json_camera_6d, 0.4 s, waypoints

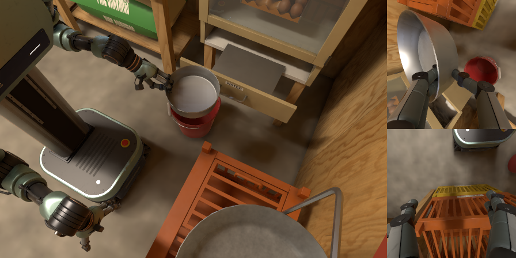R -289 303 855, 2 41 91, 48 -80 36, 126, tips 0 -75 146, 12 74 147, -12 74 147. L -98 -155 1019, 64 42 65, -75 14 65, 0, tips 0 8 144, 12 -8 148, -12 -8 147. Camera 1587, -2 -41 -91
{"right": {"position": [-0.289, 0.303, 0.855], "rotation": [-0.878, -0.430, 0.210, 0.478, -0.803, 0.356], "gripper": 0.126, "thumb": [0.000, -0.075, 0.146], "index": [0.012, 0.074, 0.147], "middle": [-0.012, 0.074, 0.147]}, "left": {"position": [-0.098, -0.155, 1.019], "rotation": [-0.179, 0.899, -0.400, -0.746, 0.141, 0.651], "gripper": 0.000, "thumb": [0.000, 0.008, 0.144], "index": [0.012, -0.008, 0.148], "middle": [-0.012, -0.008, 0.147]}}

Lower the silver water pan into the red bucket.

{"right": {"position": [-0.289, 0.302, 0.855], "rotation": [-0.878, -0.429, 0.211, 0.478, -0.803, 0.356], "gripper": 0.126, "thumb": [0.000, -0.075, 0.146], "index": [0.012, 0.074, 0.147], "middle": [-0.012, 0.074, 0.147]}, "left": {"position": [-0.100, -0.152, 1.018], "rotation": [-0.185, 0.897, -0.401, -0.742, 0.140, 0.655], "gripper": 0.000, "thumb": [0.000, -0.010, 0.135], "index": [0.012, 0.013, 0.137], "middle": [-0.012, 0.011, 0.137]}}
